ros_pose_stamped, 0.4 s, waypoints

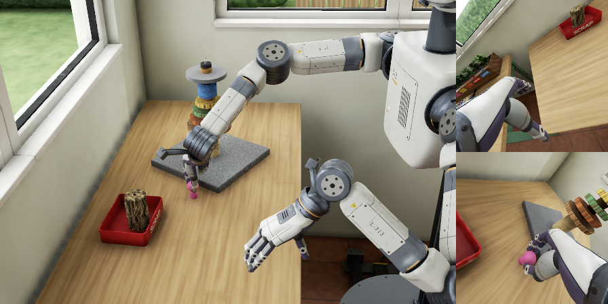R 659 -148 47, 0 0 -100, 13 -99 0, 26, tips 15 27 124, 24 68 125, 6 68 124, -10 40 63, -21 39 57. L 492 320 161, 0 0 -100, -100 0 0, 96, tips 15 12 123, 21 -106 124, 4 -106 125, -13 -107 122, -28 -104 102. Base. Camera 658 1204 958, -7 -86 -51, -99 10 -3
right_pose: {position: {x: 0.6588, y: -0.1477, z: 0.0472}, orientation: {x: -0.998, y: -0.065, z: 0.000, w: 0.001}}
right_gripper: {position: 0.0257}
right_thumb: {thumb_x: 0.0150, thumb_y: 0.0270, thumb_z: 0.1237}
right_index: {index_x: 0.0238, index_y: 0.0678, index_z: 0.1249}
right_middle: {middle_x: 0.0060, middle_y: 0.0675, middle_z: 0.1244}
right_ring: {ring_x: -0.0099, ring_y: 0.0401, ring_z: 0.0633}
right_little: {little_x: -0.0211, little_y: 0.0393, little_z: 0.0566}
left_pose: {position: {x: 0.4919, y: 0.3205, z: 0.1614}, orientation: {x: -0.707, y: 0.707, z: 0.000, w: 0.000}}
left_gripper: {position: 0.0960}
left_thumb: {thumb_x: 0.0150, thumb_y: 0.0120, thumb_z: 0.1231}
left_index: {index_x: 0.0211, index_y: -0.1057, index_z: 0.1242}
left_middle: {middle_x: 0.0040, middle_y: -0.1062, middle_z: 0.1253}
left_ring: {ring_x: -0.0126, ring_y: -0.1069, ring_z: 0.1215}
left_little: {little_x: -0.0282, little_y: -0.1044, little_z: 0.1022}
base: {forward: 0.0000, left: 0.0000, turn_left: 0.000}

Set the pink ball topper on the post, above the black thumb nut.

right_pose: {position: {x: 0.6584, y: -0.1484, z: 0.0750}, orientation: {x: -0.998, y: -0.065, z: 0.000, w: 0.001}}
right_gripper: {position: 0.0103}
right_thumb: {thumb_x: 0.0160, thumb_y: 0.0420, thumb_z: 0.1197}
right_index: {index_x: 0.0228, index_y: 0.0598, index_z: 0.1230}
right_middle: {middle_x: 0.0059, middle_y: 0.0606, middle_z: 0.1223}
right_ring: {ring_x: -0.0098, ring_y: 0.0401, ring_z: 0.0598}
right_little: {little_x: -0.0208, little_y: 0.0398, little_z: 0.0534}
left_pose: {position: {x: 0.4920, y: 0.3204, z: 0.1615}, orientation: {x: -0.707, y: 0.707, z: 0.000, w: 0.000}}
base: {forward: 0.0000, left: -0.0001, turn_left: 0.000}
